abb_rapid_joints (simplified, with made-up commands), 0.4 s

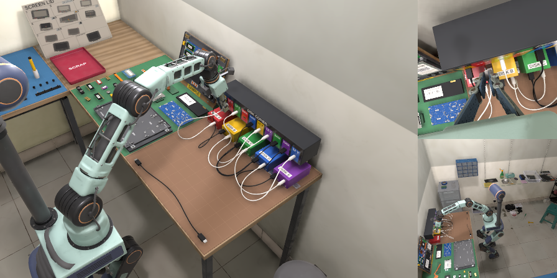R joints -13 42 4 60 -9 59 18, 721 164 129, 34 1 -94, 1 -100 -1, 10. Torso joints 234. Base. Camera -32 -771 1082, 42 59 -69, 80 -59 -1
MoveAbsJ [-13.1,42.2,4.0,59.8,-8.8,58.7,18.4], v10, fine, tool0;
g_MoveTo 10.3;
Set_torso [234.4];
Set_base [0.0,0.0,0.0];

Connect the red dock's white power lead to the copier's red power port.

MoveAbsJ [-13.0,43.4,4.1,57.7,-8.7,59.7,18.0], v30, fine, tool0;
g_MoveTo 0.0;
Set_base [0.1,0.0,0.0];
